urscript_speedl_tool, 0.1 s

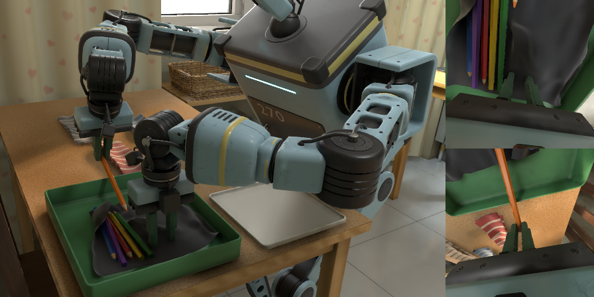R -249 417 903, -17 95 28, -86 0 -52, 9. L -90 489 699, 0 100 0, 86 0 52, 24. Base. Camera 506, 2 40 92, 100 -5 0

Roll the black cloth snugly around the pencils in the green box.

speedl(in_tool([-0.001, -0.002, 0.008, -0.01, 0.28, 0.00]), a=5) # right
rq_move(238) # right
speedl(in_tool([0.000, 0.000, 0.000, 0.00, 0.00, 0.00]), a=5) # left
rq_move(199) # left
set_base([0.000, 0.000, 0.00])
